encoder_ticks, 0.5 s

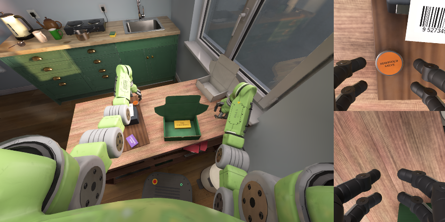R joints 16 -7 66 55 138 134 -62, 549 -299 898, 18 7 -98, -98 1 -18, 22, tips 19 -19 147, 18 19 147, -18 19 147, -18 -19 147. L joints 12 48 5 46 137 123 57, 659 319 848, 0 0 -100, -38 93 0, 63, tips 18 39 146, 18 -39 146, -18 -39 147, -18 39 147. Torso joints 685. Base. Camera 106 7 1521, 57 5 -82, 9 -100 0
2228,1974,2804,2672,3615,3568,1339,22,19,-19,147,18,19,147,-18,19,147,-18,-19,147,2185,2599,2102,2572,3612,3449,2701,63,18,39,146,18,-39,146,-18,-39,147,-18,39,147,685,0,0,2048

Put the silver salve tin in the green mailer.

2228,1974,2804,2672,3615,3568,1339,22,19,-19,147,18,19,147,-18,19,147,-18,-19,147,2185,2623,2042,2528,3682,3325,2770,63,18,39,146,18,-39,147,-18,-39,147,-18,39,147,685,0,0,2048
